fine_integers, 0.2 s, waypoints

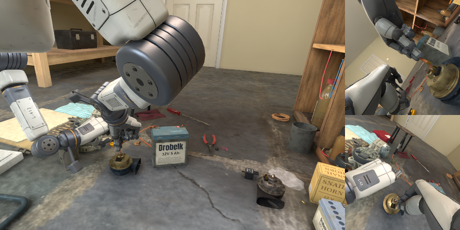R 230 96 107, -9 10 -99, 68 73 1, 0, tips 16 41 125, 17 53 126, 6 44 69, -10 41 61, -21 40 55. L 229 205 85, 60 51 -62, -71 -2 -71, 11, tips 17 -29 107, 18 -65 108, 6 -44 74, -10 -41 66, -21 -39 60. Camera 116 -474 441, 43 83 -37, 89 -44 4
22991,9621,10706,-11034,-28041,-943,0,1576,4081,12550,1706,5332,12618,628,4365,6895,-976,4084,6106,-2094,3996,5528,22946,20547,8534,-17730,13769,-2201,1050,1707,-2881,10671,1782,-6512,10806,607,-4350,7399,-994,-4050,6614,-2104,-3934,5966

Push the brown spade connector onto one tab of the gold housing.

22893,9568,10412,-11613,-28000,-1079,0,1560,5078,12173,1759,4290,12251,630,4364,6905,-994,4014,6114,-2048,3943,5612,22928,20537,8567,-17731,13768,-2205,1091,1710,-2873,10673,1856,-6522,10806,618,-4370,7373,-997,-3993,6606,-2163,-3939,5903
